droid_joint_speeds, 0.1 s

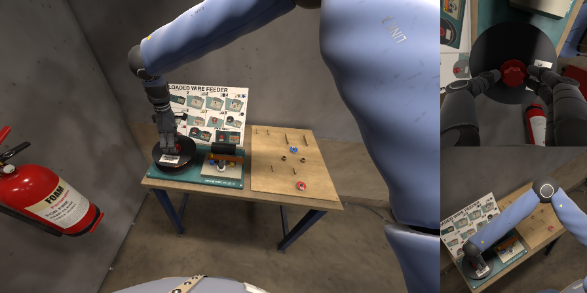R joints 118 -10 -113 95 -60 26 7, 616 295 110, -1 -1 -100, -99 -16 1, 52, tips 0 -38 176, 15 36 178, -15 37 178. Torso joints 605. Camera 137 12 613, 70 10 -71, 15 -99 0

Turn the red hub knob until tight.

[0.20, -0.08, -0.23, 0.05, 0.36, 0.12, -1.78, 0.66, 0.000, 0.000, 0.000, 0.000, 0.000, 0.000, 0.000, 0.000, 0.000, -0.001]
